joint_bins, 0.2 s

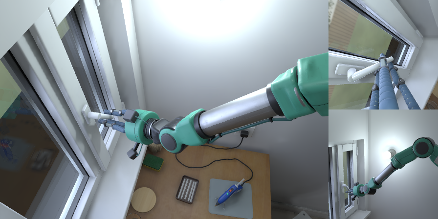R joints -41 25 28 84 29 -28 -4, 840 612 1268, 83 42 -37, 34 -90 -27, 28. Torso joints 291. Camera 286 703 1965, 54 -31 -78, -53 -84 -3

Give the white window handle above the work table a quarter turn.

127 131 127 129 134 111 97 0 128
